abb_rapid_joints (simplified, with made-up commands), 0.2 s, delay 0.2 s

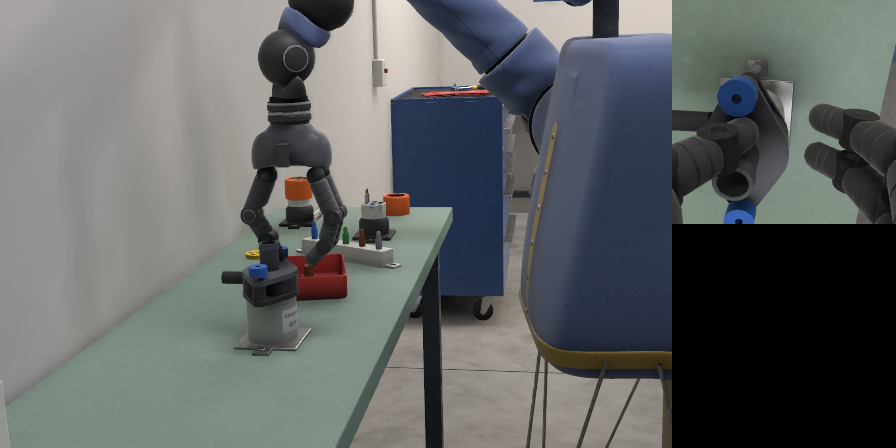R joints 138 1 -109 115 -52 35 36, 513 201 127, 0 0 -100, -99 13 0, 34, tips 0 -30 177, 15 27 178, -15 27 178. Torso joints 506. Base. Camera 338 1512 435, 9 -98 -20, -100 -8 -4
MoveAbsJ [137.6,1.0,-108.8,114.9,-52.2,35.4,35.9], v10, fine, tool0;
g_MoveTo 34.2;
Set_thumb [0.0,-29.9,176.9];
Set_index [15.2,26.9,178.3];
Set_middle [-15.2,26.6,177.8];
Set_torso [506.3];
Set_base [0.0,0.0,0.0];

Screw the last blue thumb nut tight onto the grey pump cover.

MoveAbsJ [137.9,3.6,-110.4,116.6,-51.9,34.8,34.2], v80, fine, tool0;
g_MoveTo 33.5;
Set_thumb [0.0,-29.0,176.9];
Set_index [15.2,26.8,178.4];
Set_middle [-15.2,26.7,177.8];
Set_base [0.2,0.1,0.0];
